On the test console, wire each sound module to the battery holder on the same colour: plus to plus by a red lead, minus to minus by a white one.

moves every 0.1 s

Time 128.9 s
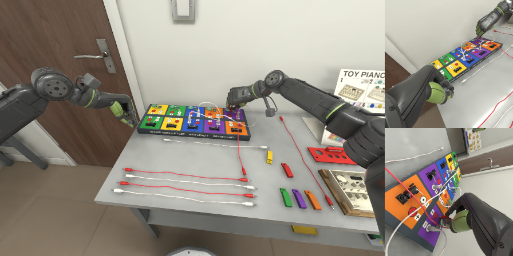C542 R546598388501584554400498505000t516537624i516557625m507545564r490542557l478541552e596556294 L451584344535593487465500406000t513461624i519451625m506456570r490460563l478461556e377564273 E506542

hold
Li500498500
Lt501496499i500498500m500500499
Li500498500r499500499
Li500498500
Li500498500
Li500498500
hold
hold
Lt501497499
hold
hold
Li500498500
Li500498500
Li500498500r500499500
Li500498500
Li500498500
Li500498500
Li500498500
Li500498500
Li500498500
Li500498500
Li500498500
Li500498500
Li500498500
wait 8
R500503497506500499500
R499506495512500498500
R499507495512500499500t501507498
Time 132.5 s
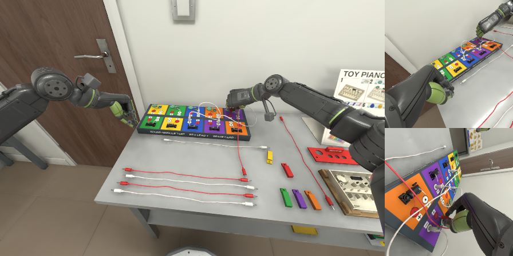C542 R546599388502579561400499505000t516537624i516557625m507545564r490542557l478541552e600558291 L451584344535593487465500406000t513461624i519451625m506456570r490459562l478461556e377564273 E506542

R499504496509500500500t501506498
R500503498505499500500
R500501499
R501501499
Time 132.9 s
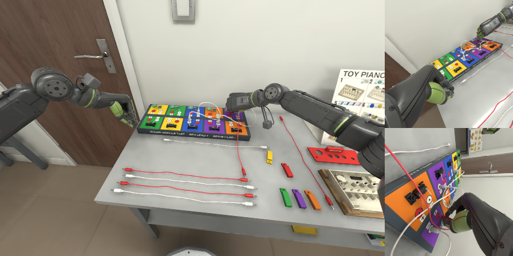C542 R546601387502574568400499504000t516536624i516557625m507545564r490542557l478541552e603560289 L451584344535593487465500406000t513461624i519451625m506456570r490459562l478461556e377564273 E506542

R501501499
R501501499
R500501499
hold
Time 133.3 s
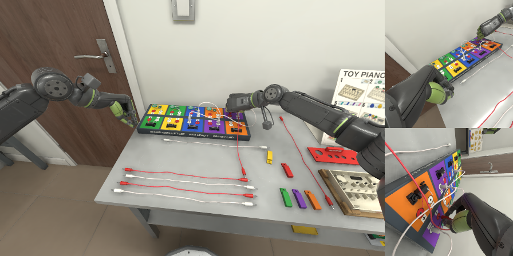C542 R546601387502574568400499504000t516536624i516557625m507545564r490542557l478541552e603560289 L451584344535593487465500406000t513461624i519451625m506456570r490459562l478461556e377564273 E506542

hold
hold
hold
hold
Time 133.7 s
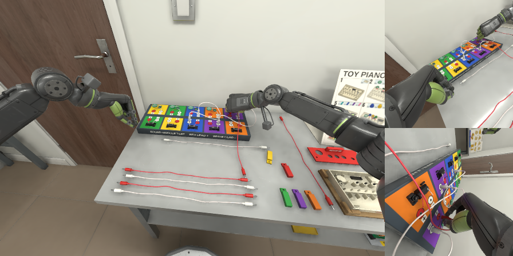C542 R546601387502574568400499504000t516536624i516557625m507545564r490542557l478541552e603560289 L451584344535593487465500406000t513461624i519451625m506456570r490459562l478461556e377564273 E506542

R500500498
hold
hold
hold
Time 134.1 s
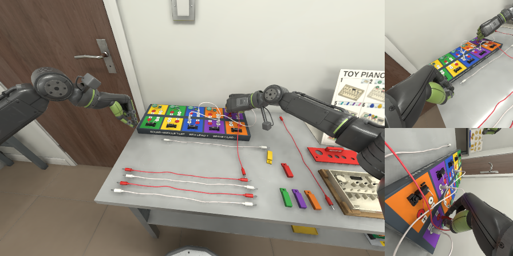C542 R545602387502574568400499504000t516537624i516557625m507545564r490542557l478541552e603560289 L451584344535593487465500406000t513461624i519451625m506456570r490459562l478461556e377564273 E506542

hold
hold
Li500497500
Li500497500
Li500498500
Li500498500
hold
Lr500500499
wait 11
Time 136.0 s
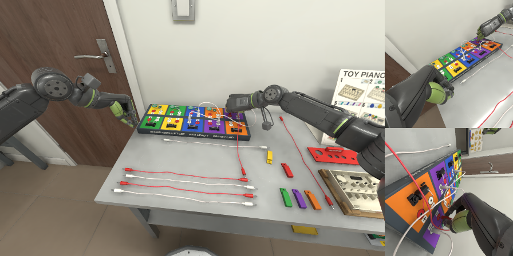C542 R545602387502574568400499504000t516537624i516557625m507545564r490542557l478541552e603560289 L451584344535593487465500406000t513461624i519451625m506456570r490459562l478461556e377564273 E506542

R501499500492501500500
R501498501486501500500
R500498501489500500500t502506498
hold
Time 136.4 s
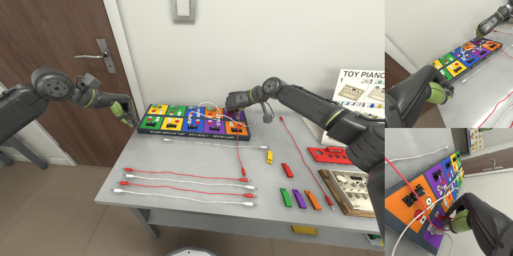C542 R545602387502582557400500504000t516537624i516557625m507545564r490542557l478541552e598559292 L451584344535593487465500406000t513461624i519451625m506456570r490459562l478461556e377564273 E506542

hold
hold
hold
hold
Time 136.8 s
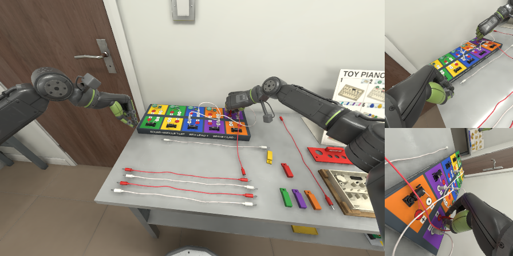C542 R545602387502582557400500504000t517537624i516557625m507545564r490542557l478541552e598559293 L451584344535593487465500406000t513461624i519451625m506456570r490459562l478461556e377564273 E506542

hold
hold
hold
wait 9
R502499500
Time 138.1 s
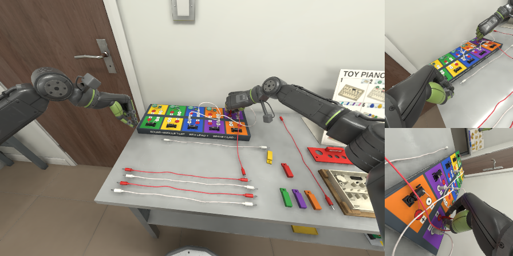C542 R546602387502582557400500504000t517537624i516557625m507545564r490542557l478541552e598559293 L451584344535593487465500406000t513461624i519451625m506456570r490459562l478461556e377564273 E506542

R502499501
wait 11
Li500497500
Li500497500
Li500497500
Li500498500
hold
Rt500505499
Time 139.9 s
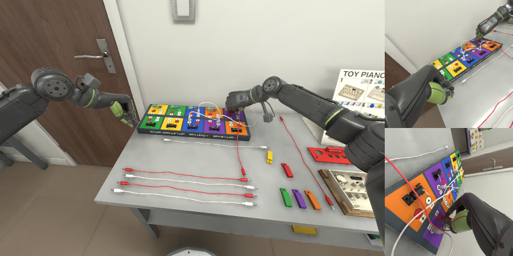C542 R546602388502582557400500504000t517537624i516557625m507545564r490542557l478541552e597559293 L451584344535593487465500406000t513461624i519451625m506456570r490459562l478461556e377564273 E506542

R501500500500502500500t500509497i501489496
R500500500500505500500t501511497i502488496m500500499r499501499
R500501500500509500500t501512496i502487495e503491498
R500502499501512500500t502515495i503485494l500501499
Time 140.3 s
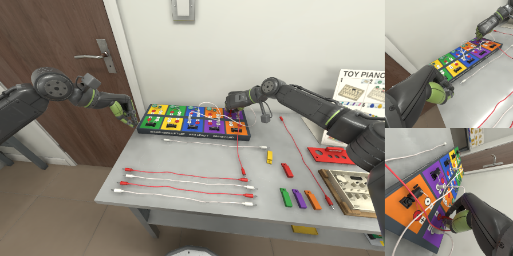C542 R546602388506582556401500511000t516537624i516556625m507545564r490543557l478541552e598557293 L451584344535593487465500406000t513461624i519451625m506456570r490459562l478461556e377564273 E506542

R501502499501513500500t502518493i503482492
R501503499500513500500t503520492i504480491
R501503499500510501500t503522491i504478490
Rt503524489i505476488
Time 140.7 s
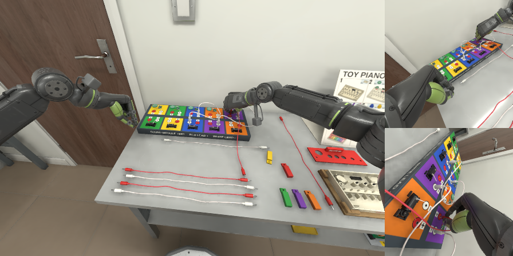C542 R546603388516582555404499528000t516538624i516555625m507545563r489543556l478542551e599553292 L451585344535593487465500406000t513461624i519451625m506456570r490459562l478461556e377564273 E506542

R502502499
R501499500500501500500t501521490i503481490m500500499
R500498499i504481490
Rt498500502i499502502m499499511r501497510l501497509
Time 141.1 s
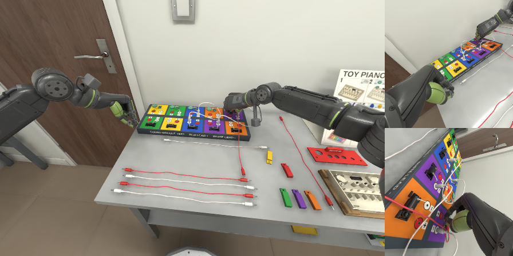C542 R546604388517582554405499530000t516542622i518551623m507545563r489543556l478542551e599553292 L451585344535593487465500406000t513461624i519451625m506456570r490459562l478461556e377564273 E506542

Rt499500502
Rt499501501i500499501
Rt500507498i501493498m500500502r500500501l501500501
R500499499500505500500t502518493i503482493m500500498r500500498l501500498
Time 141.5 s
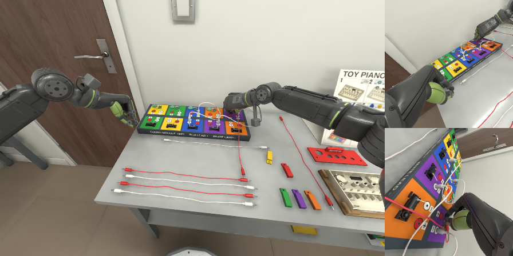C542 R546603388517582554405500530000t515541624i516553626m506544574r490540566l479539560e599553292 L451585344535593487465500406000t513461624i519451625m506456570r490459562l478461556e377564273 E506542

R500499499500507500500t502520492i503481491m500500497r500500497
Rt501510496i501490496m500500497r500500497l501500497
R500499499500502500500t500503499i499497499m500500497r500500497
Rt500502499m500500497r500500497l500500498
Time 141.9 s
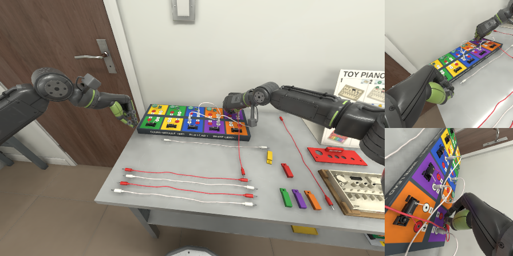C542 R546604388520582553407500536000t514542624i517552625m506544570r491540562l479539556e598550292 L451585344535593487465500406000t513461624i519451625m506456570r490459562l478461556e377564273 E506542

R501499499i501497499m500500497l500500498
Rr499501499l500501499
Rl500501499
R500499499l500501500
Rm500500501r500501500
hold
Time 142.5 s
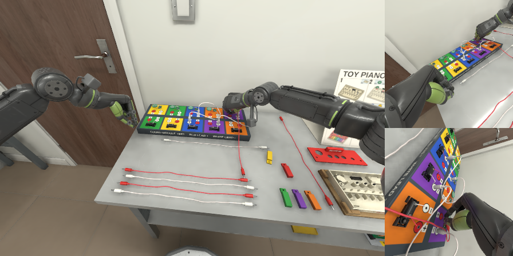C542 R546604388521582553407500537000t514541624i517553626m506544568r490541560l479540555e598550292 L451585344535593487465500406000t513461624i519451625m506456570r490459562l478461556e377564273 E506542

hold
hold
hold
hold
hold
hold
hold
hold
hold
hold
hold
hold
Rt501503498i501497499
hold
hold
Rt500503499i500498499
hold
hold
hold
Ri500497499
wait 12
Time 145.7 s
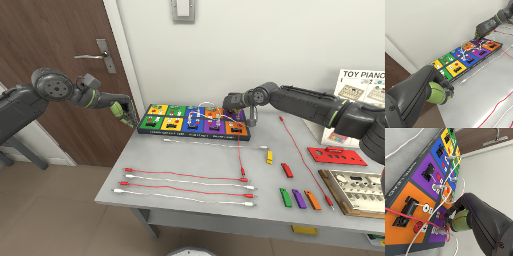C542 R546604388521582553407500537000t515541623i517553625m506544568r490541560l479540555e598550292 L451585344535593487465500406000t513461624i519451625m506456570r490459562l478461556e377564273 E506542

R499489494 Li500497500
R497478489 Li500497500
R496469487 Li500497500
R496467486 Li500498500
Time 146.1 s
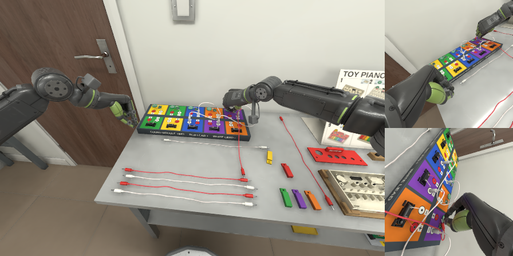C542 R544596384521582553407500537000t515541623i517553625m506544568r490541560l479540555e600546290 L451585344535593487465500406000t513461624i519451625m506456570r490459562l478461556e377564273 E506542

R496462484e506478491
R498460478499500501500e509476488
R503468467498498501500e518482481
R509481456496497501500e526491475
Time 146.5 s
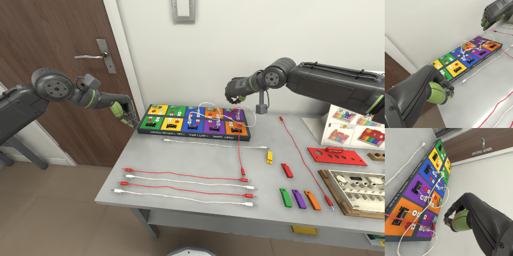C542 R544581375520583552407500535000t515541623i517553625m506544568r490541560l479540555e605537284 L451585344535593487465500406000t513461624i519451625m506456570r490459562l478461556e377564273 E506542

R513492450495496502500e529496471
R514498449495496502500
R514504449495496502500
R514508449495496501500
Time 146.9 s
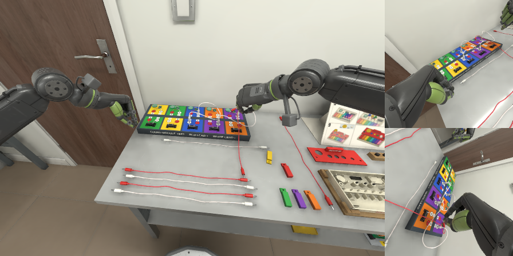C542 R549580354515586548405500530000t515541623i517553625m506544568r490541560l479540555e618537271 L451585344535593487465500406000t513461624i519451625m506456570r490459562l478461556e377564273 E506542

R513515450496497501500
R512522452e522511466
R512528455
R510528460
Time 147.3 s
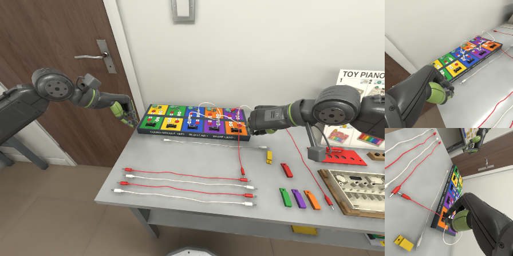C542 R554589333513588546404500528000t515541623i517553625m506544568r490541560l479540555e628542256 L451585345535593487465500406000t513461624i519451625m506456570r490459562l478461556e377564274 E506542

R506518475
R502506490
hold
hold
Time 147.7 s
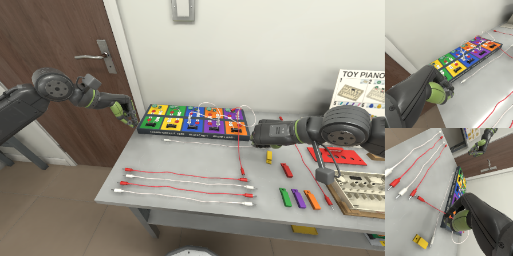C542 R556594327513588546404500528000t515541623i517553625m506544568r490541560l479540555e630545251 L451585345535593487465500406000t513461624i519451625m506456570r490459562l478461556e377564274 E506542

hold
R500499500
Rt500504499
hold
R500500498t501504499
R493502482i500496499
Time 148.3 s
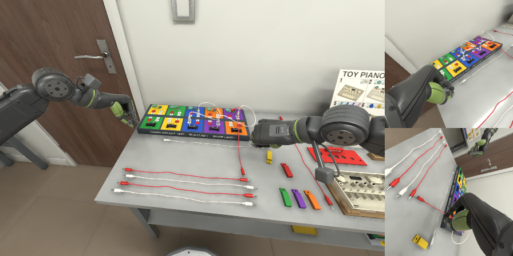C542 R556594327513588545404500528000t514542623i517553625m506544568r490541560l479540555e630545251 L451585345535593487465500406000t513461624i519451625m506456570r490459562l478461556e377564274 E506542

R485506462
R486513463
R491521477
R496526491i501497499
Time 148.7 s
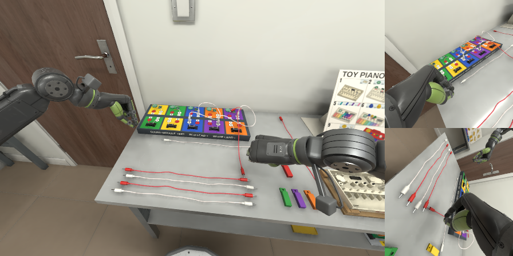C542 R551599315513588546404500528000t515541623i517553626m506544568r490541560l479540555e632548248 L451585345535593487465500406000t513461624i519451625m506456570r490459562l478461556e377564274 E506542

R500526500e498505505
R502524504t501503499
R502522505
R501518502
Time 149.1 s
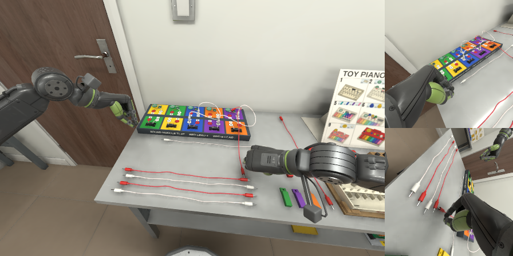C542 R551610315513588545404500528000t515541624i517553626m506544568r490541560l479540555e631551250 L451584345535593487465500406000t513461624i519451625m506456570r490459562l478461556e377564274 E506542

R501511501t500503499
R500507500
R500506499
R500504499
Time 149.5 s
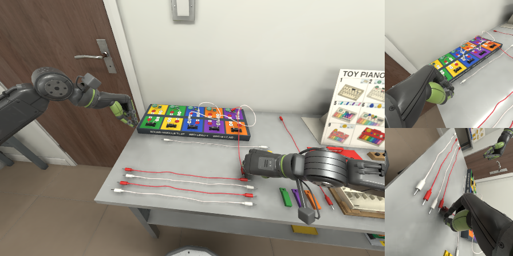C542 R551614316513588545404500528000t515541624i517553626m506544568r490541560l479540555e631552251 L451584345535593487465500406000t513461624i519451625m506456570r490459562l478461556e377564274 E506542

hold
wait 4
L500500499
hold
hold
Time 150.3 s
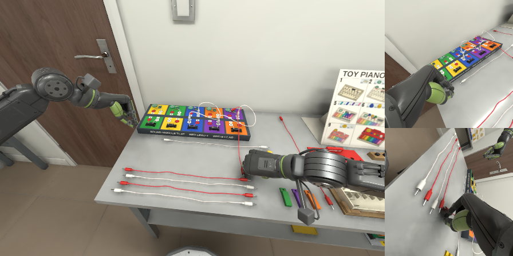C542 R551614316513588546404500528000t515541624i517552625m506544568r490541560l479540555e631553251 L451585344535593487465500406000t513461624i519451625m506456570r490459562l478461556e377564274 E506542

L500499500
Ri500498499
hold
R496500501
R488500502
R482499504
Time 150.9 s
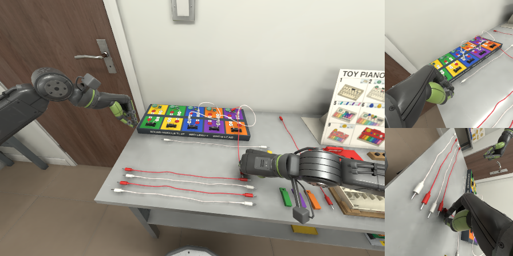C542 R547614316513588545404500528000t514541624i517552625m506544568r490541560l479540555e630553254 L451584345535593487465500406000t513461624i519451625m506456570r490459562l478461556e377564274 E506542

R480499504
R480499505
R480499507
R481499508
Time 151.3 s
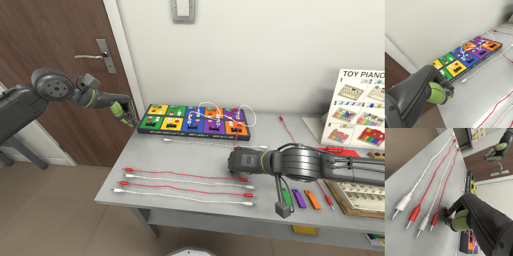C542 R539614319513588545404500528000t514541624i517553625m506544568r490541560l479540555e625553264 L451584344535593487465500406000t513461624i519451625m506456570r490459562l478461556e377564274 E506542

R483499509
R485492509
R488480508
R493466505e494478505
